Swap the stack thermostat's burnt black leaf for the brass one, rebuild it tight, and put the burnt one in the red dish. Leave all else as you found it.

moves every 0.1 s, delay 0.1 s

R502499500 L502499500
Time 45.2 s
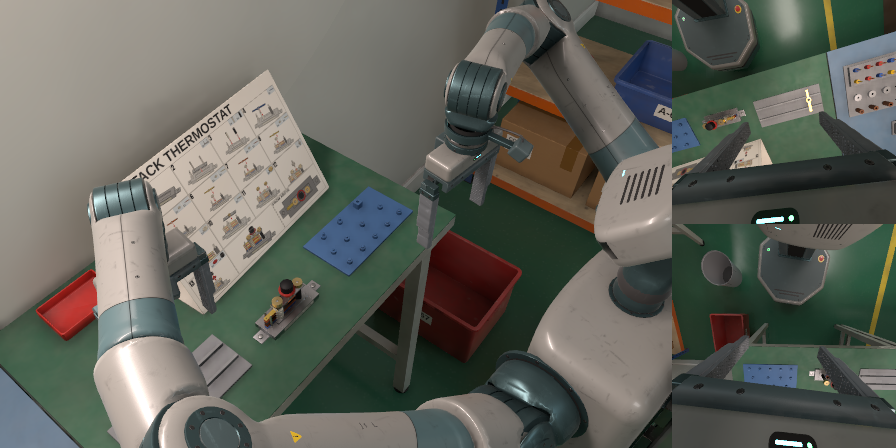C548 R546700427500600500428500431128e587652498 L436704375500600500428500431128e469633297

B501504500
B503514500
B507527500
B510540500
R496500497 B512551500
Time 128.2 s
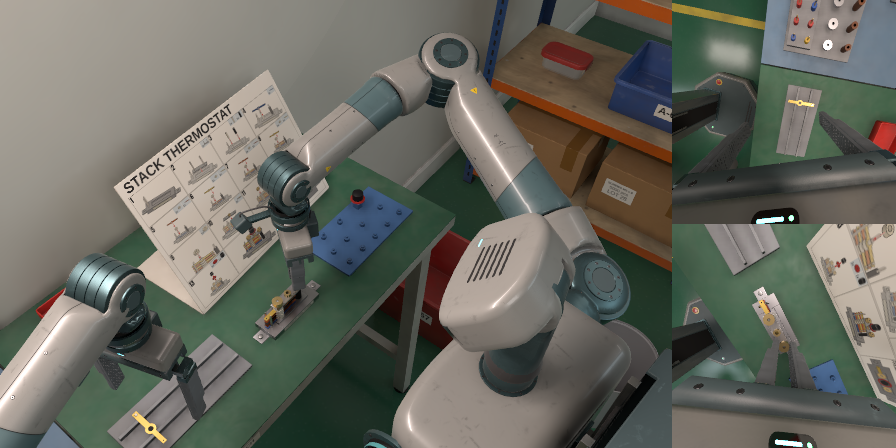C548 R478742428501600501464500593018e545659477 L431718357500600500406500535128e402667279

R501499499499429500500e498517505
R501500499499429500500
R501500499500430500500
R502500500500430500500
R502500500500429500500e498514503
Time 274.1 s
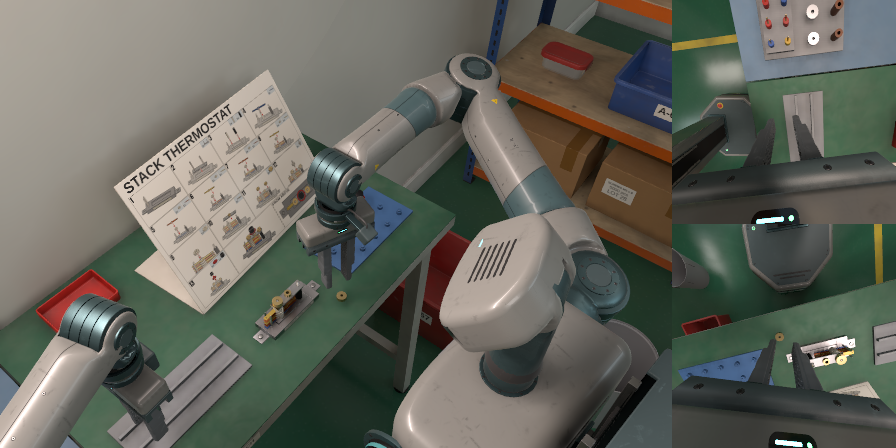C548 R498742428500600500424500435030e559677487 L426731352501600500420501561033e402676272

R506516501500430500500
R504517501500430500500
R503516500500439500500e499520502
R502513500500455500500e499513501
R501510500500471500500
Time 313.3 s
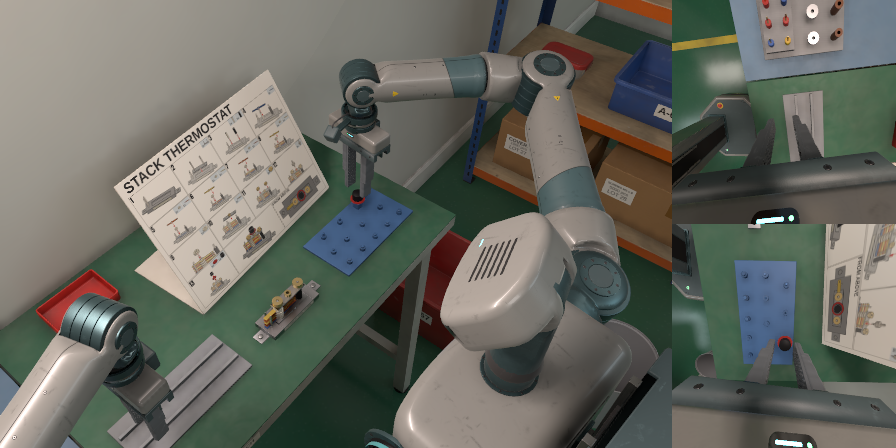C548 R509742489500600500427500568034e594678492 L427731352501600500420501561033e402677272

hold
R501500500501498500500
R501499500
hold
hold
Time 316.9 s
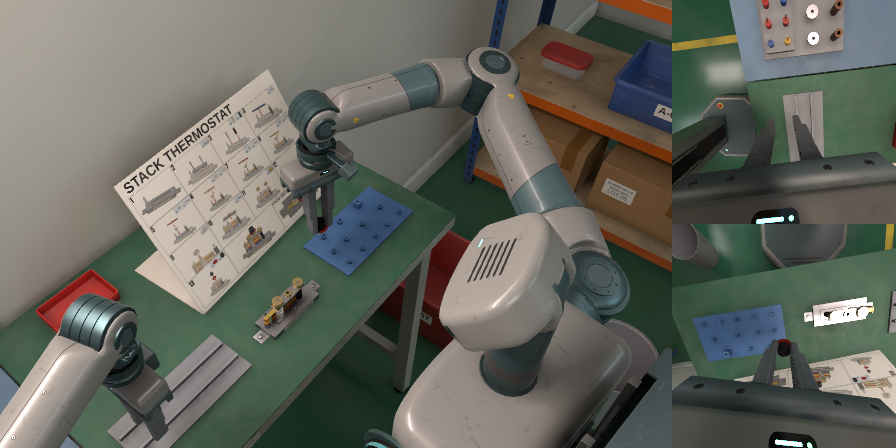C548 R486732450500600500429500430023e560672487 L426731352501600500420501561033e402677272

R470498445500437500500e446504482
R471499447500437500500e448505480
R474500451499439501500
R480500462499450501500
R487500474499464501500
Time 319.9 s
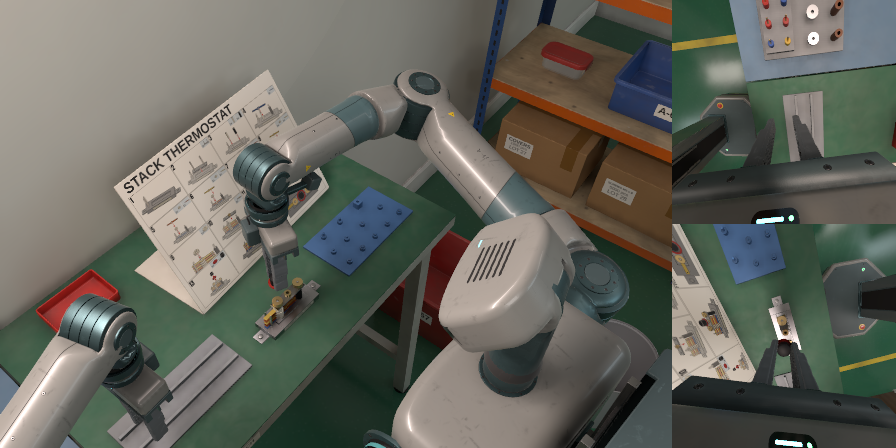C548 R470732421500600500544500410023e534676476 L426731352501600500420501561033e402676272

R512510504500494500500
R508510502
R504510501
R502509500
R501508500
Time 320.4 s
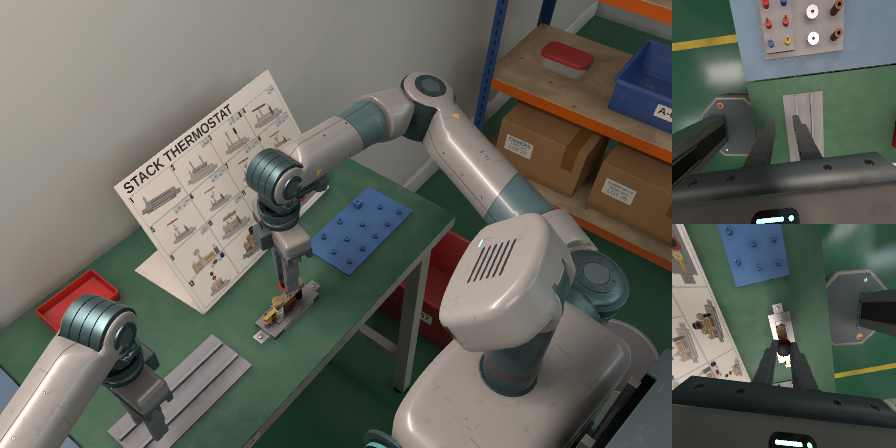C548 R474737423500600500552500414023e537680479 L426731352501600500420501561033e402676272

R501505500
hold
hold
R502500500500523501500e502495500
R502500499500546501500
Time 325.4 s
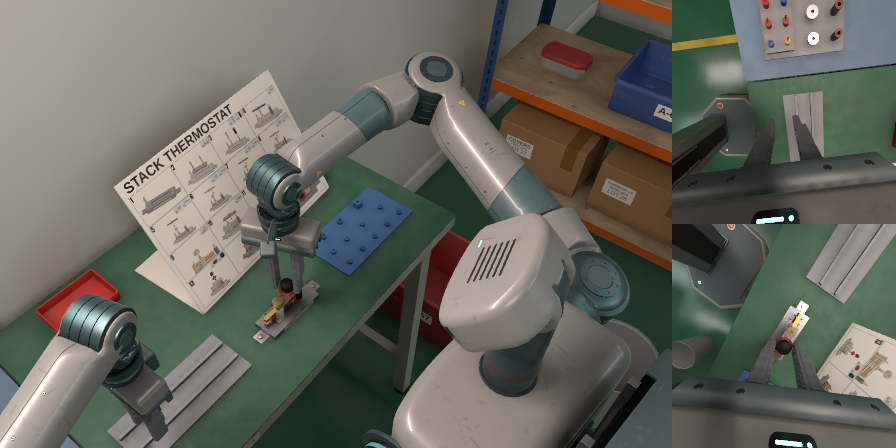C548 R474739423500600500400500505032e539670478 L426731352501600500420501561033e402676272

R501500500500431500500
R501499500500431500500
R502499499500431500500
R501499500500431500500e497512501
R501499500500431500500
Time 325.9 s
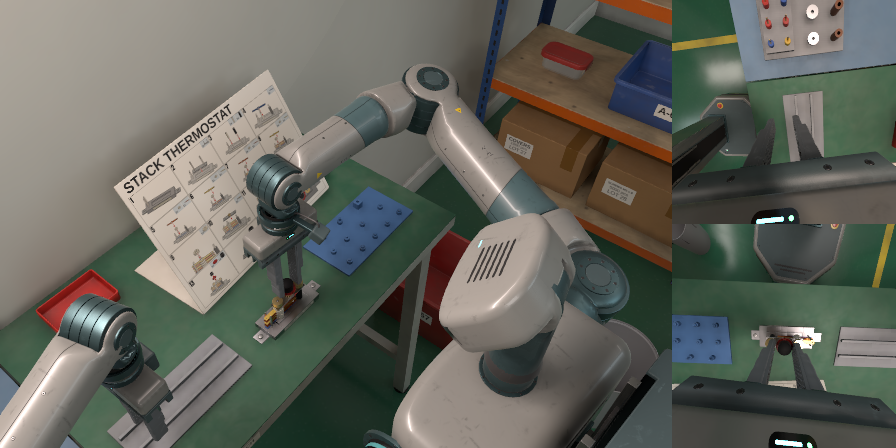C548 R474739423500600500437500422032e538675478 L426731352501600500420501561033e402676272

R501499500500431500500
R501499499500431500500
R502499500500437500500e497510500
R501500500500457500500
R501499500
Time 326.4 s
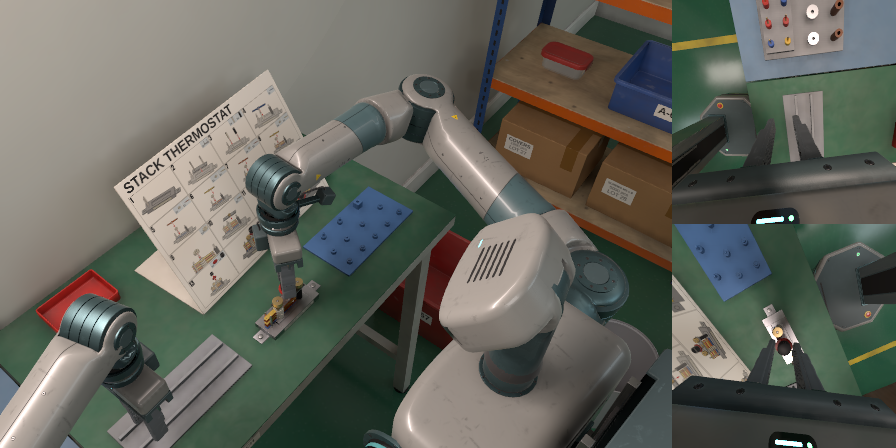C548 R474739423500600500542500409032e537680479 L426731352501600500420501561033e402676272

hold
R501499500500499501500
hold
hold
R502499500500500500480
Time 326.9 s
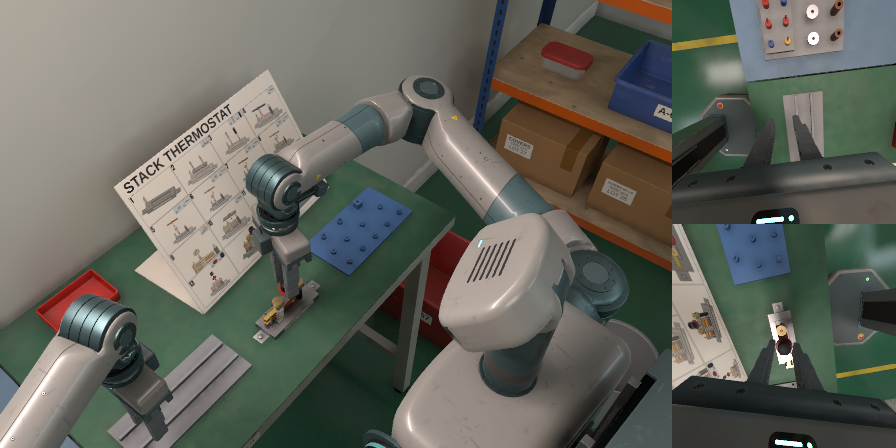C548 R474739423500600500552500414032e537680479 L426731352501600500420501561033e402676272

hold
hold
hold
R501499500500505500500
R501500500500526500500
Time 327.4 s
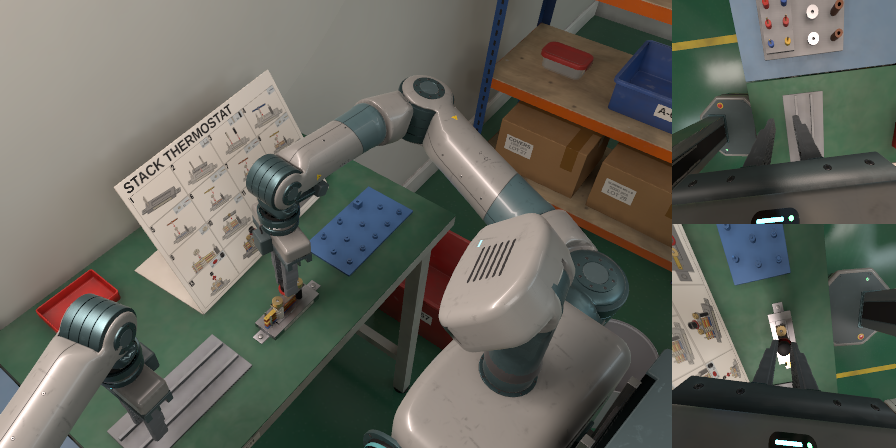C548 R474739423500600500551500414022e537680479 L426731352501600500420501561033e402676272

R501500500500548500500
R502500500500562500500e502489499
R501500500500567500500
R501500500500568500500
R501500500500569500500
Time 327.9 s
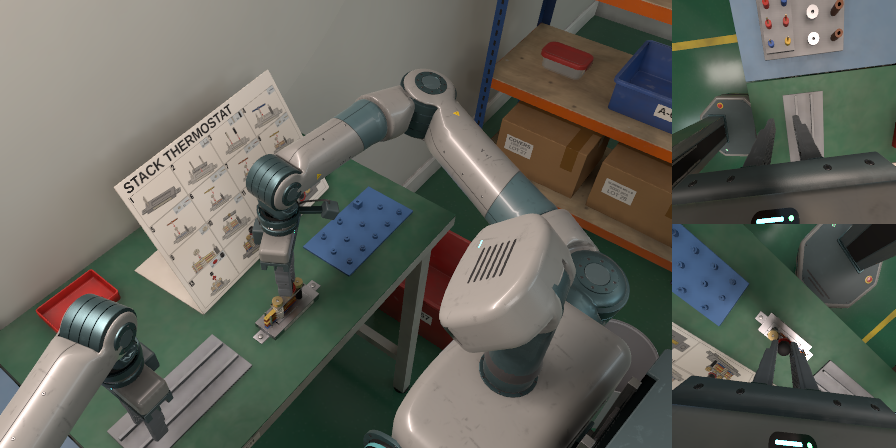C548 R474739423500600500468500405022e538676478 L426731352501600500420501561033e402676272

R501500500500569500500e502489499
R501500500500569500500
R502500500500569500500
R502499500500569501500e503487498
R502499501500570501500
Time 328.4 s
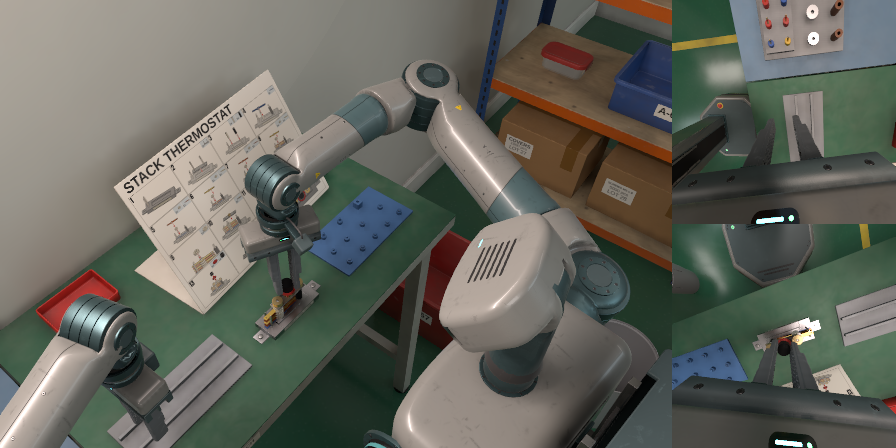C548 R474739422500600500404500471022e538672478 L426731352501600500420501561033e402676272

R502500501500571500500
R501500501500572500500e502484496
R501500501500572500500
R502500501501572500500
R502500501501572500500
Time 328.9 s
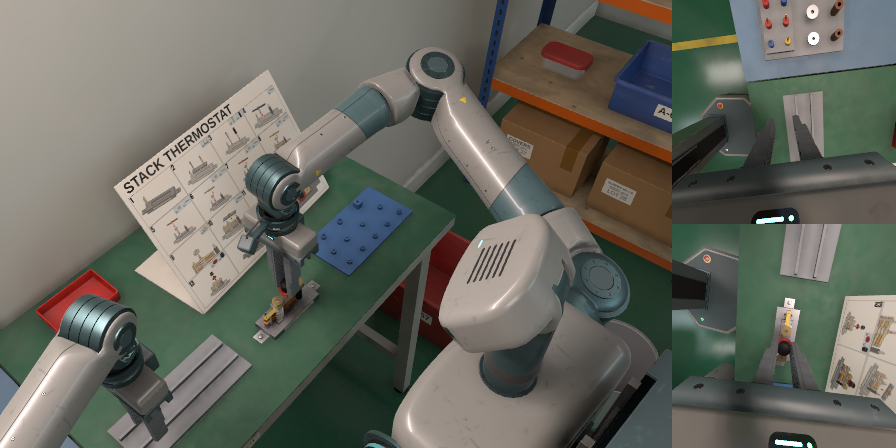C548 R474739422500600499437500578022e540664476 L426731352501600500420501561033e402676272

R502500500501572500500e501484495
R502500501500572500500
R502499501500572500500e501480492
R502499500500573499500
R502500500501573499500
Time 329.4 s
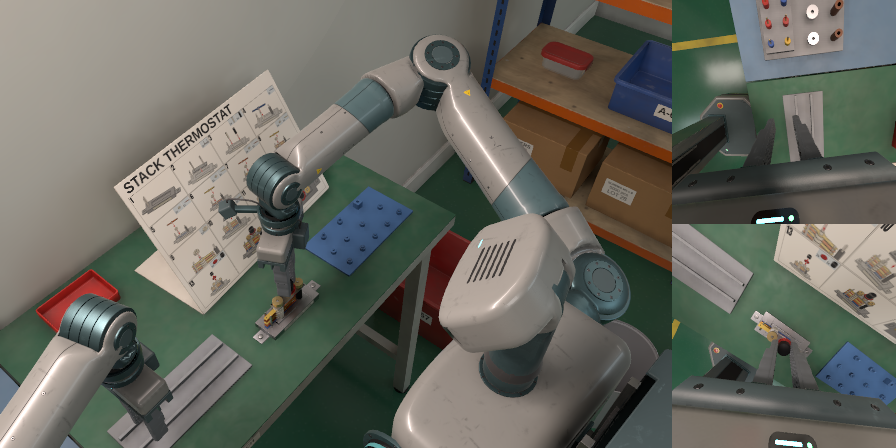C548 R474739423500600499541501591022e541656473 L426731352501600500420501561033e402676272

R502500500501572499500
R502499500501572499500e499477488
R502499500500572499500
R502499500500572499500
R502499500500572499500
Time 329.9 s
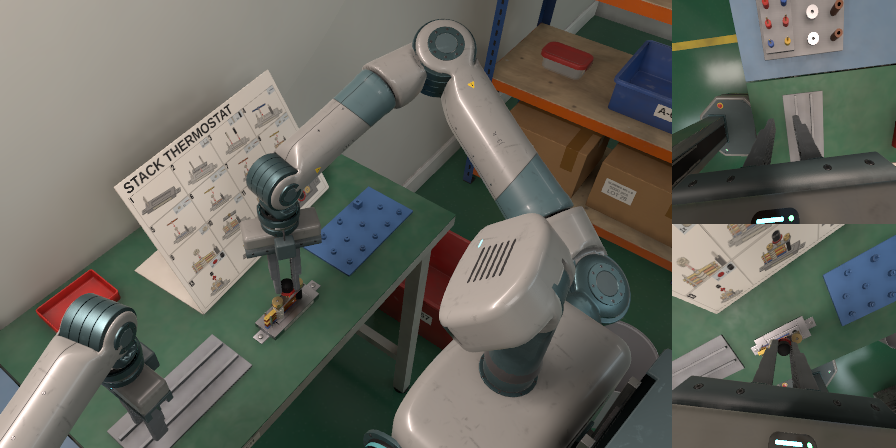C548 R474739423500600499599500515022e541648470 L426731352501600500420501561033e402676272

R502499500500557499500
R502499500500533500510
R502499500500498500500
R502499500500464500500
R501500500500441500500e497520511
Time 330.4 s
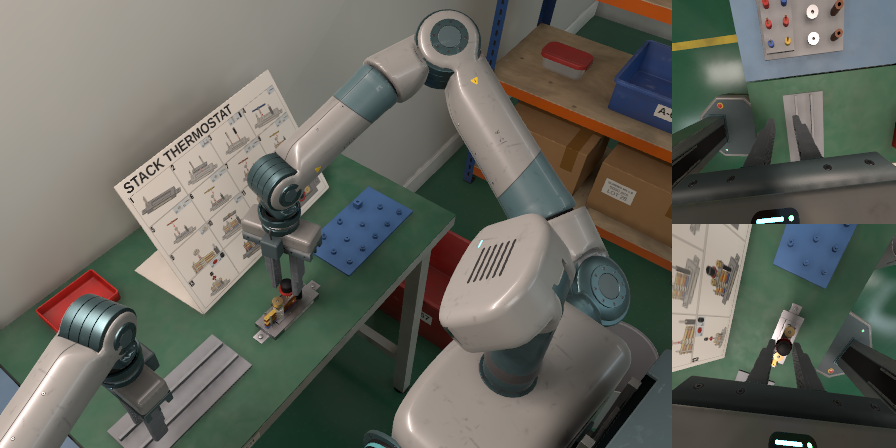C548 R474739423500600500596500471032e542643467 L426731352501600500420501561033e402676272

R501500500500431500500
R501500500500428500500
R501499499500428500500
R501499500500428501500
R501499500500428501500e499521509
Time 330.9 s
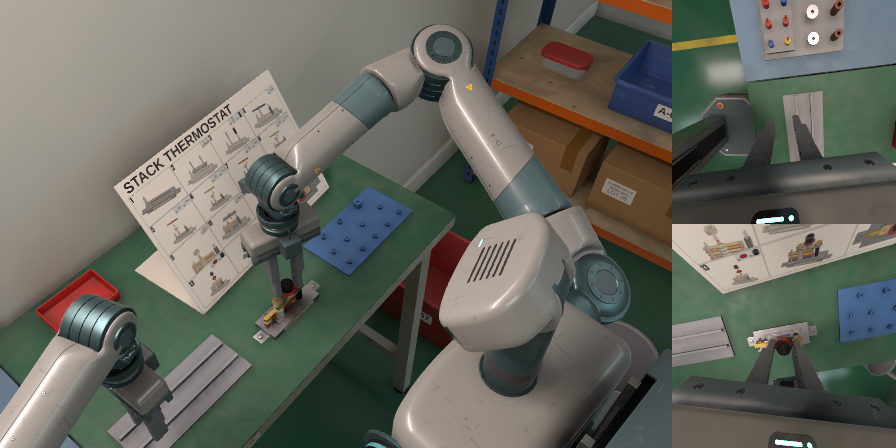C548 R474739423500600500571500570032e541653472 L426731352501600500420501561033e402676272

R502499500500428501500
R502499500500428500500
R501500500500428500500
R501500500500427500500e497519506
R501500500500427500500
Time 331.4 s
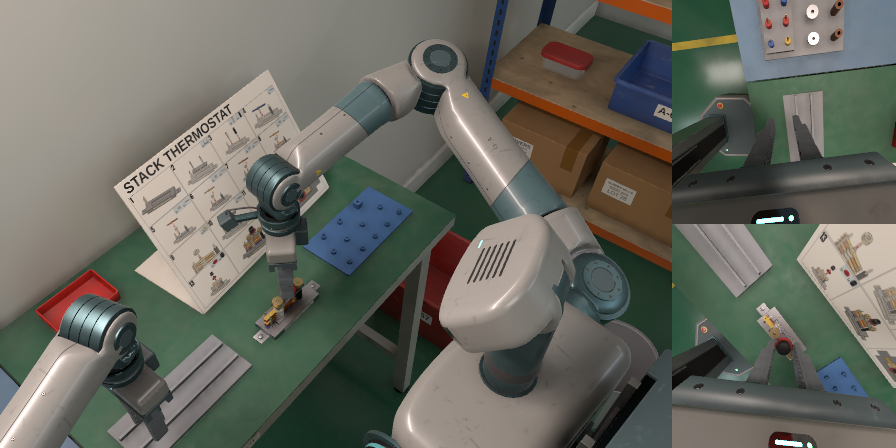C548 R474739423500600500470500595032e540662475 L426731352501600500420501561033e402677272

R501499500500428500500
R502499500499429500500
R501499500499430500500e498516504
R501499500499430500500
R501499500500431501500
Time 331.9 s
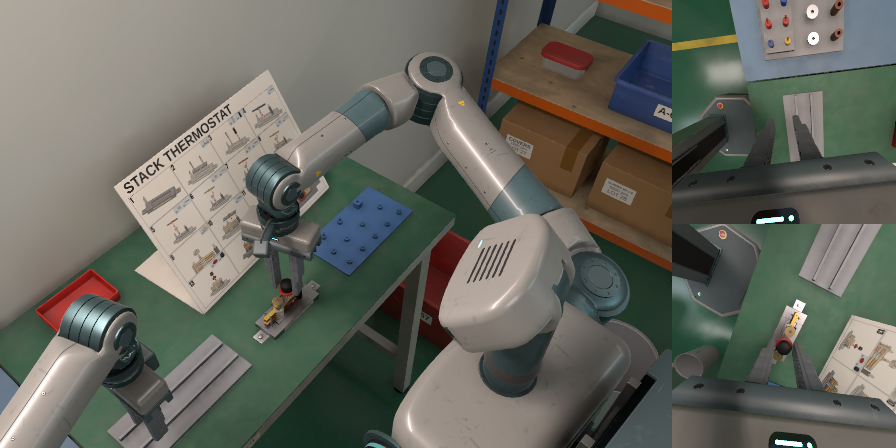C548 R474739423500600500402500518032e539669477 L426731352501600500420501561033e402677272

R502499499500431501500
R502500500500431501500e497514502
R502500500500431500500
R501499500500431500500
R501499500500431500500
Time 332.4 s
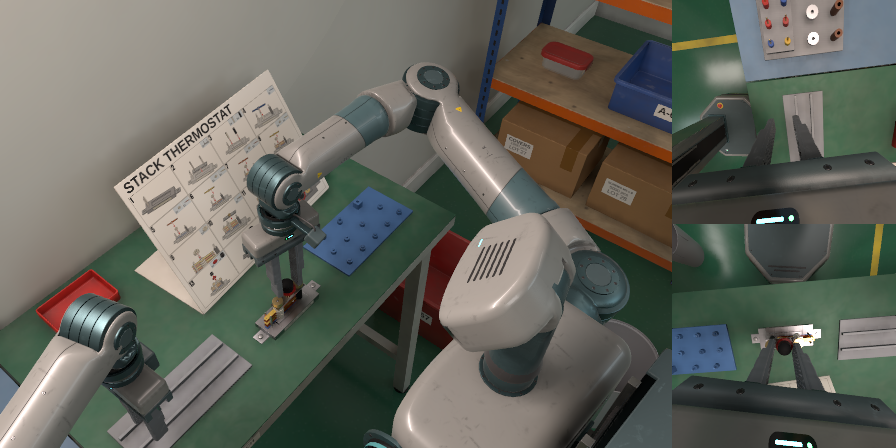C548 R474739423500600500436500423032e538675478 L426731352501600500420501561033e402676272

R501499500500432500500e497513501
R501500500500432501500
R501499500500431501500
R502499500500435500500e497510500
R502499500500454500500
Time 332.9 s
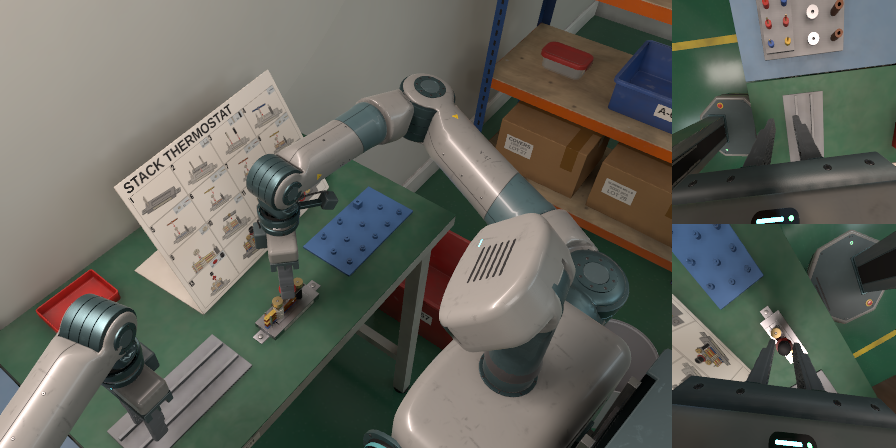C548 R474739423500600499533499406032e537680479 L426731352501600500420501561033e402676272

hold
hold
hold
hold
R501499500500500500480
hold
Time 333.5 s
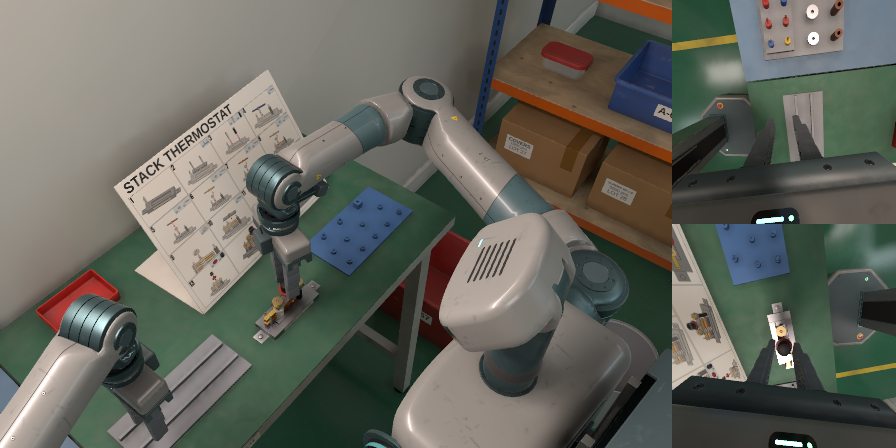C548 R474739423500600499551499414032e537681479 L426731352501600500420501561033e402676272

hold
hold
R501499500500504501500
R501499500500523501500
R501499500501545500500
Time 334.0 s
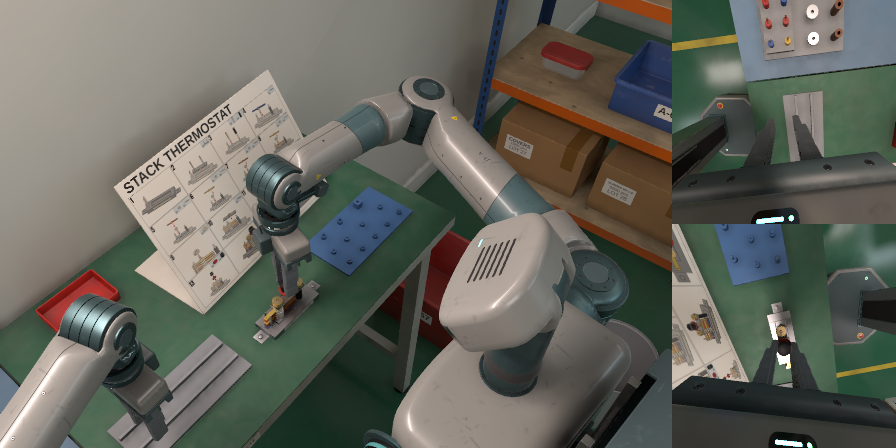C548 R474739423500600499545500411022e537681479 L426731352501600500420501561033e402676272

R501499500501561500500e501490499
R501499500500567500500
R501499500500569500500e503486499
R502499500500569500500
R502499500500569500500
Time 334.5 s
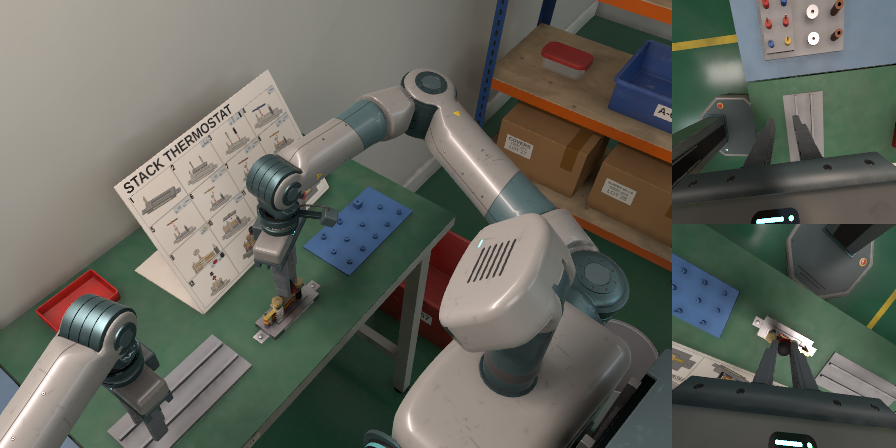C548 R474739423500600500460500408022e538677479 L426731352501600500420501561033e402676272

R502499500500569500500
R502499501500569500500e502487498
R502499501500569499500
R502499501500569499500
R502500500500569499500
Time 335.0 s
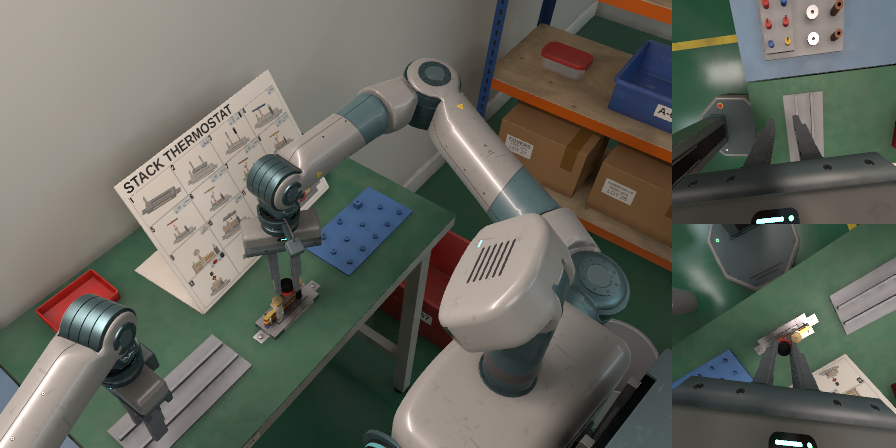C548 R474739423500600499400500500022e539670478 L426731352501600500420501561033e402676272

R502500500501569499500e500485496
R502500500501570499500
R503499501500571499500
R503500501500572500500e502484495
R503499501500573500500
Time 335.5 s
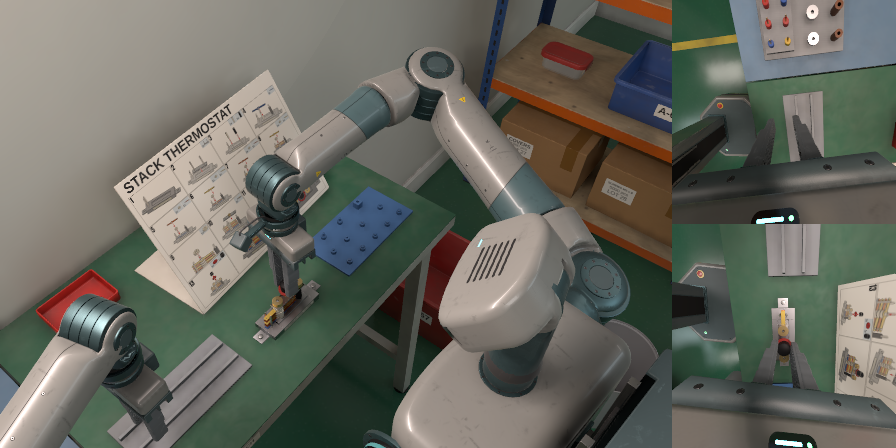C548 R474739423500600500443500582022e540665476 L426731352501600500420501561033e402676272

R503500500500573499500
R503500500500572499500e500480492
R502500500500572499500
R503500500500572499500
R503500500500572499500
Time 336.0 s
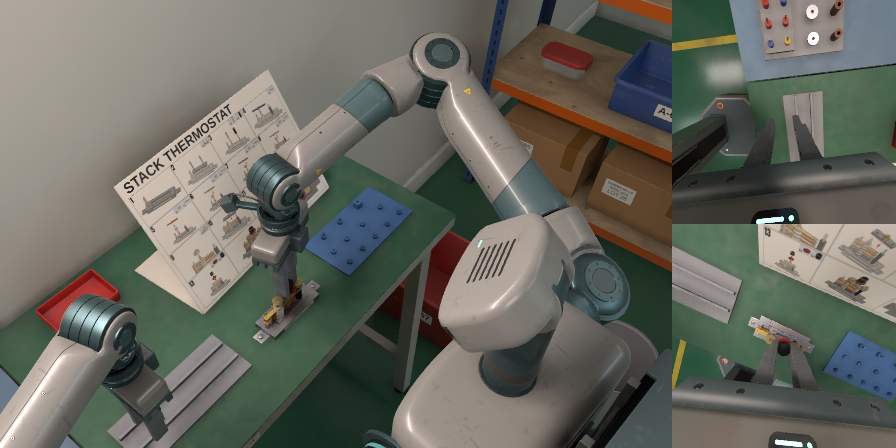C548 R474739423499600500557500582022e541654473 L426731352501600500420501561033e402676272

R502500499500572499500
R502500499500572499500e499478488
R502499499500573500500
R502499499500573500500
R502499500500561500500
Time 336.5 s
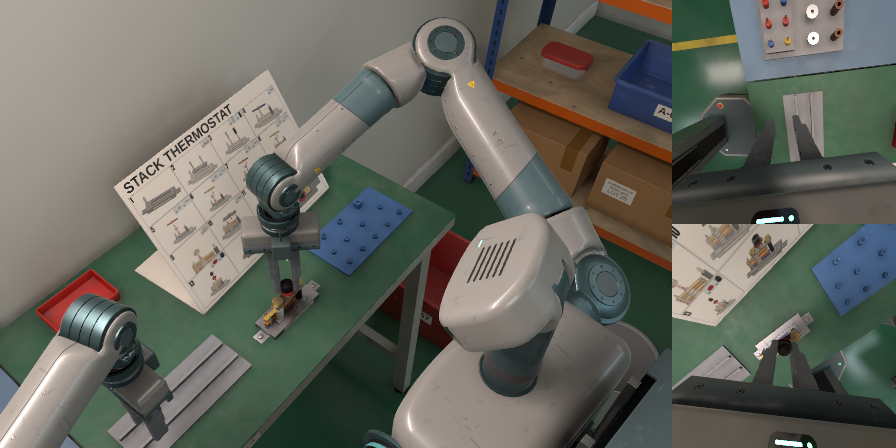C548 R474739423500600500599500487022e541644468 L426731352501600500420501561033e402676272

R502499500500538500500
R501499500500505500510
R501499500500470500500
R501499500500445500500
R502499500500432500500e499523513
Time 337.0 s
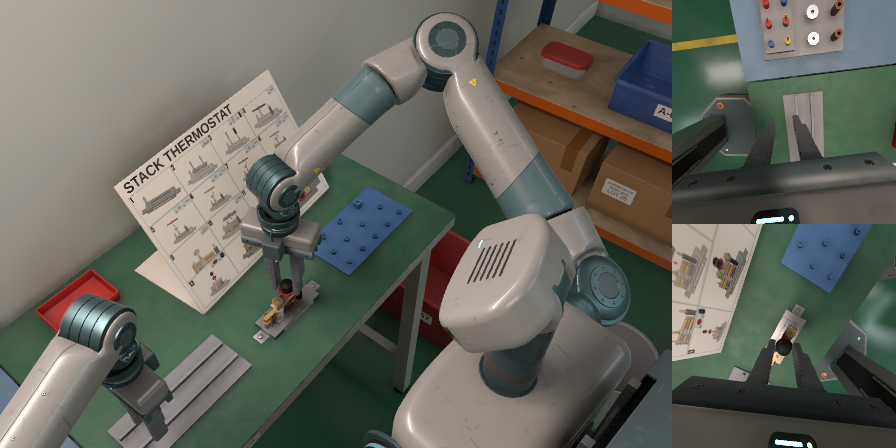C548 R474739423500600500597500477032e541643467 L426731352501600500420501561033e402676272

R501500500500429500500
R501500500500428500500
R501500500499428501500
R502499500499428501500e499522510
R502499500500428500500
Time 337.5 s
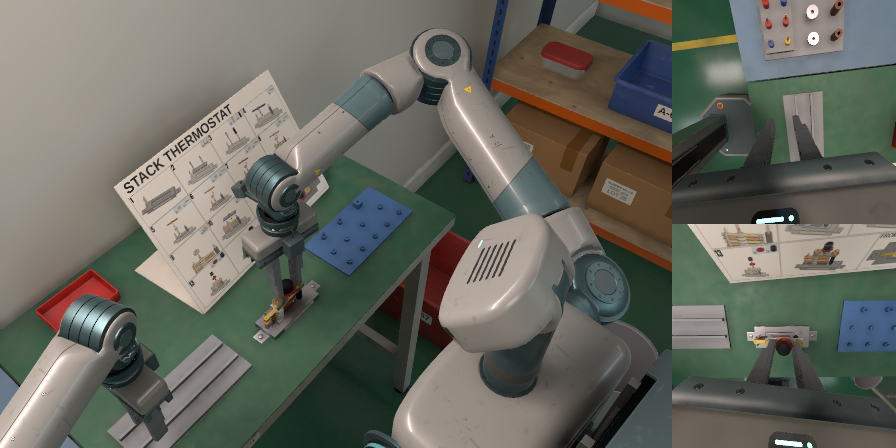C548 R474739423500600500558500582032e541655473 L426731352501600500420501561033e402676272

R501499500500428500500
R501500500500427500500
R501500500500428500500e498518506
R501499500500428501500
R501499500499428501500
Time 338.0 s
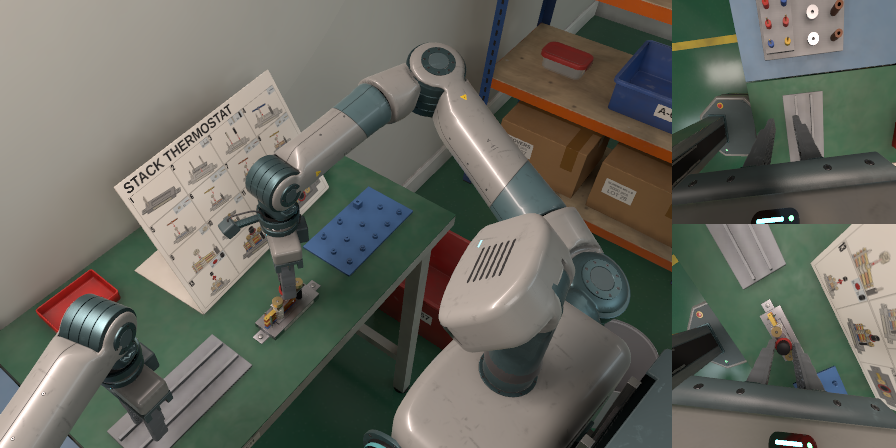C548 R474739423500600500463500593032e540662475 L426731352501600500420501561033e402676272

R502499500499428500500
R502500500500429500500e497518504
R501499500500430500500
R501499500500431500500e497513502
R501499500500431500500
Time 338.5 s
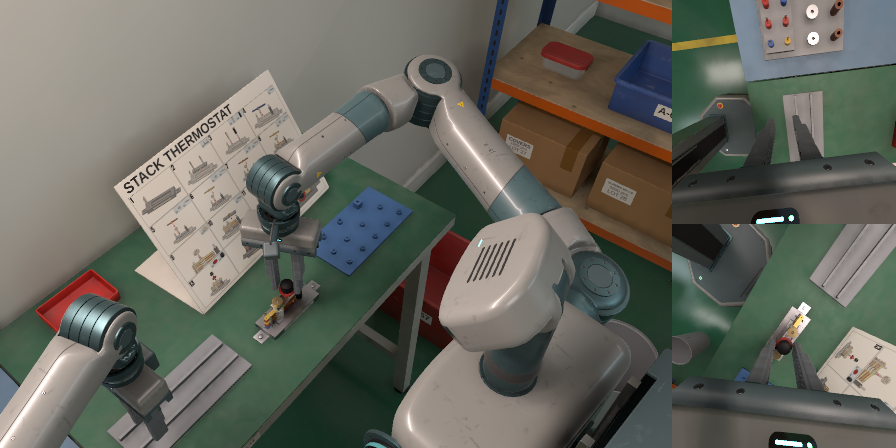C548 R474739423500600500400500501032e539670478 L426731352501600500420501561033e402676272

R501499500500431501500
R502500499500431501500
R502500500500432500500e498513502
R501499500500432500500
R501499500500431500500
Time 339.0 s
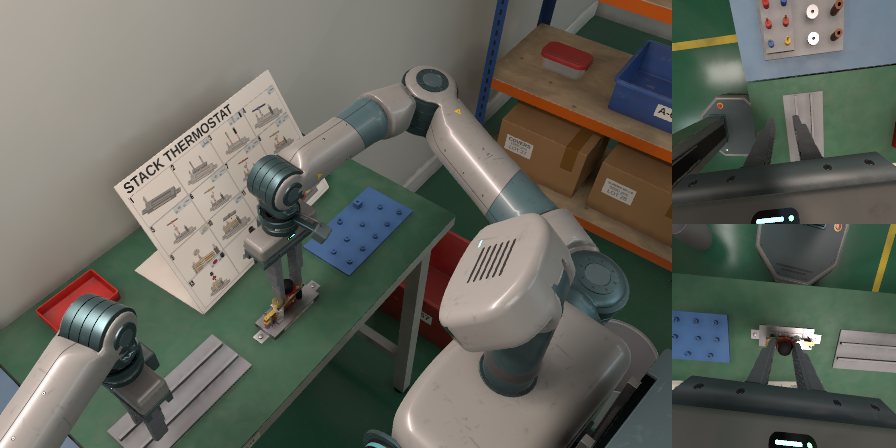C548 R474739423500600500449500414032e538676479 L426731352501600500420501561033e402676272

R501499500500431500500e498510501
R502500500500431500500
R502499500500433500500
R501499499500450500500
R501499500500472501500
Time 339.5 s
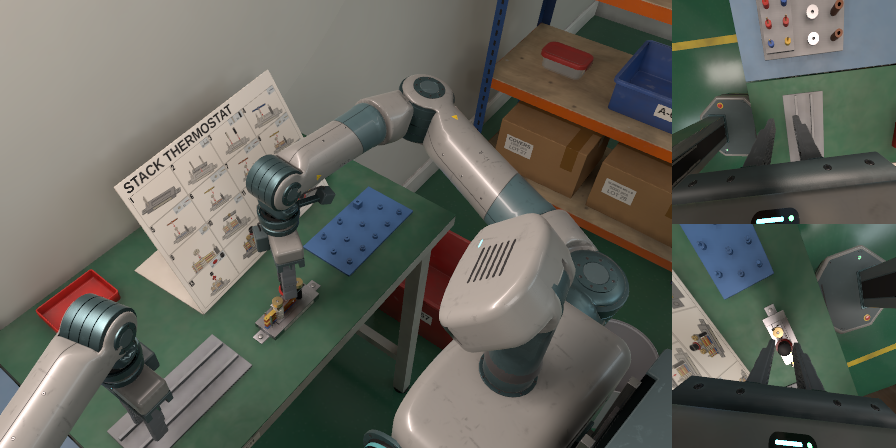C548 R474739423500600500544500410032e537681479 L426731352501600500420501561033e402676272

hold
hold
hold
R501499500500501500480
hold
hold
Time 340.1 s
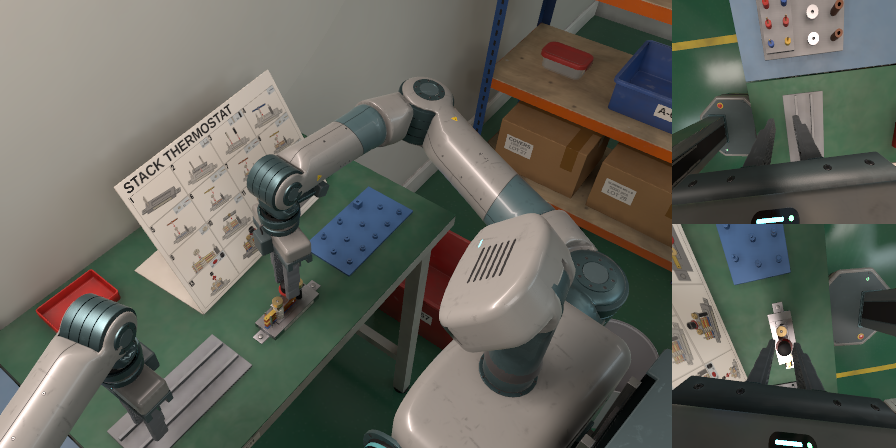C548 R474739423500600500551500414032e537681479 L426731352501600500420501561033e402676272

hold
hold
hold
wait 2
R502499500500501500500
R502499500500518500500
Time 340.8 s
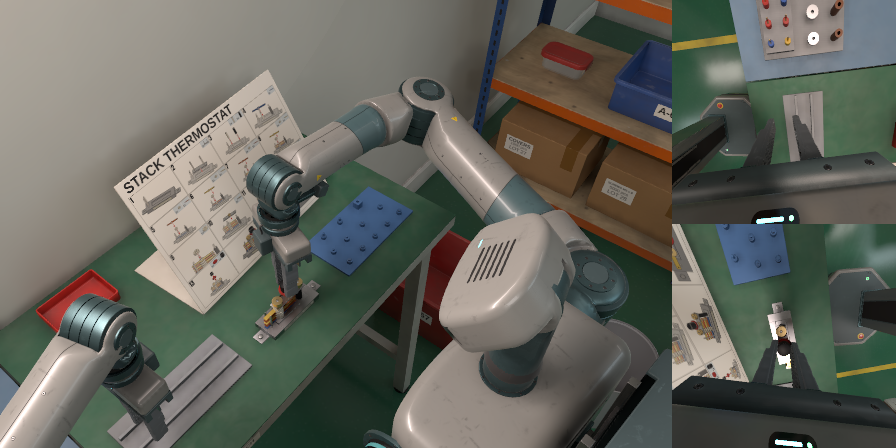C548 R474739423500600500551500414023e537681479 L426731352501600500420501561033e402676272

R501499500500541500500
R501499500500559500500e501490499
R501499500500567500500
R501499500500569500500
R501500500500569500500e502489499
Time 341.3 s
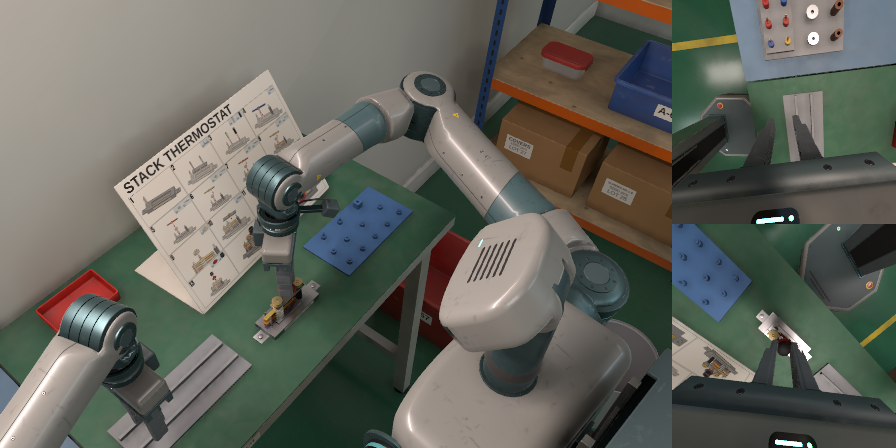C548 R474739423500600500473500404023e538677479 L426731352501600500420501561033e402676272

R501500500500569500500
R501500500500569500500
R502499500500569500500e502488498
R502499501500569500500
R502499501500569500500
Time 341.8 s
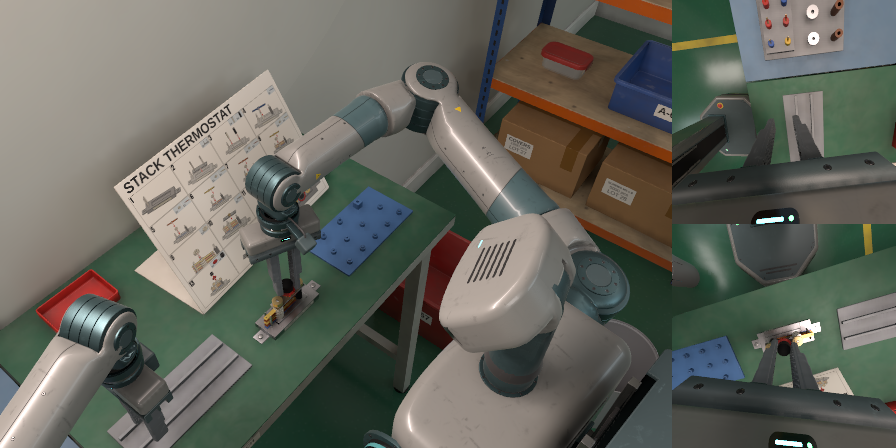C548 R474739422500600500406500465023e538673478 L426731352501600500420501561033e402676272

R502500501500569500500e503486498
R502500501501569500500
R502500501501570500500
R502500501501571500500
R502500501500572500500e501484495
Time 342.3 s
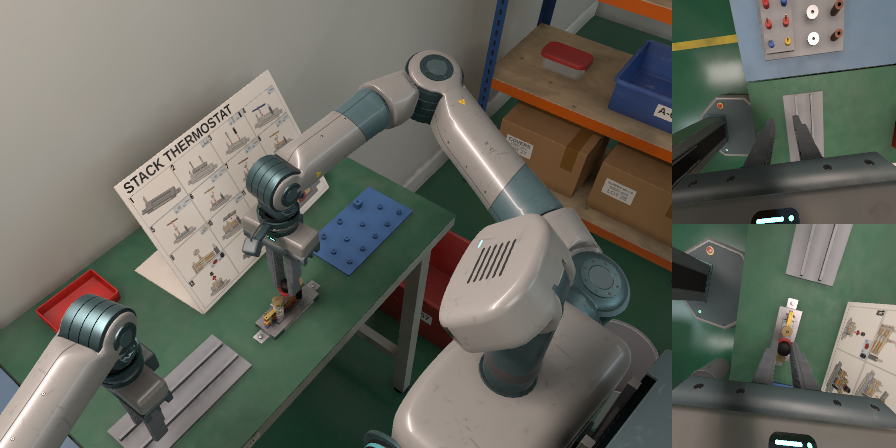C548 R474739422500600500431500572023e540665477 L426731352501600500420501561033e402676272

R502500501500572500500
R502500500500572500500
R502500500501572499500
R502500500501572499500e500480492
R502499500500573499500
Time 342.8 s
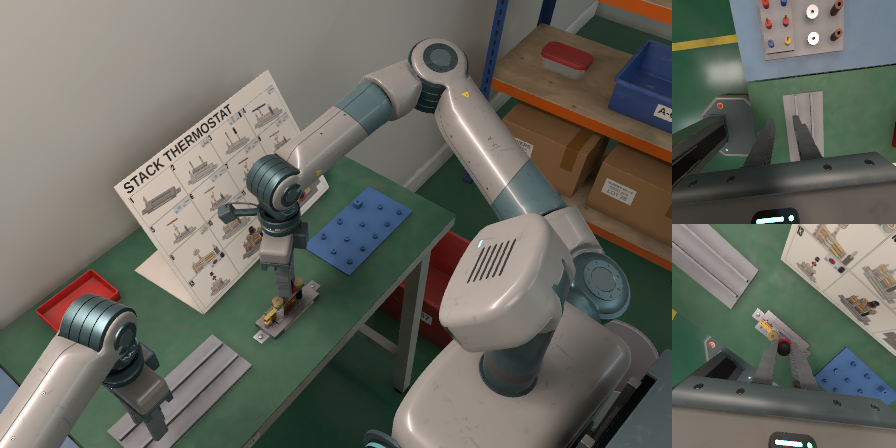C548 R474739423500600500522500597023e540660475 L426731352501600500420501561033e402676272

R503499500500573500500
R502499500500572500500
R502499500500572499500e499478488
R502499500500572499500
R502499500500572499500
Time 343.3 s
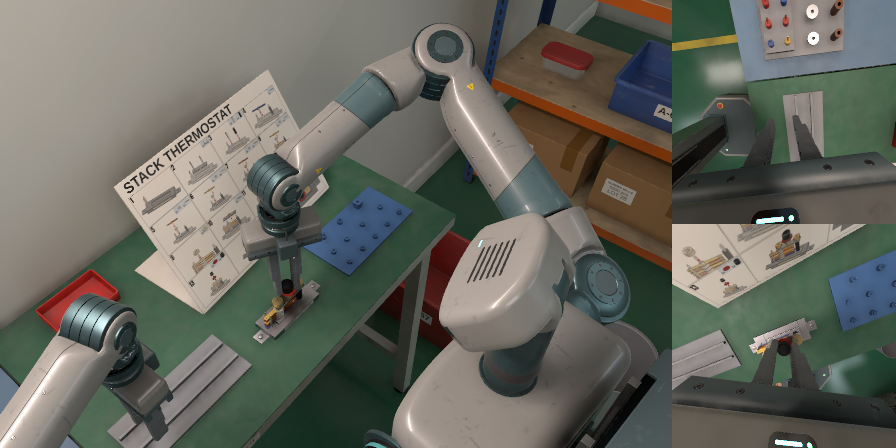C548 R474739423500600499597501524023e541650471 L426731352501600500420501561033e402676272

R502499500501565499500
R502499499500543499500
R501499499500513500510
R501499500500477500509
R501499500500449500500
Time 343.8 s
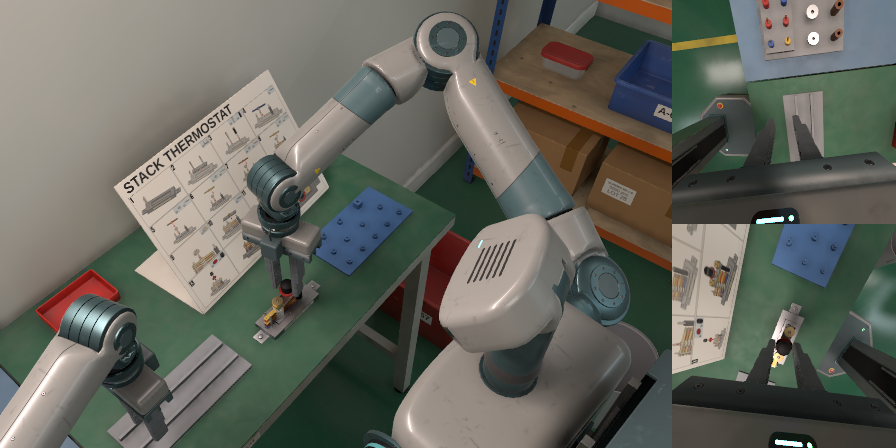C548 R474739423500600500592500460033e541643466 L426731352501600500420501561033e402676272

R502500500500434500500
R502500500500429500500e498524512
R501500500500428500500
R501499500500428500500
R501499500500428501500e498523510
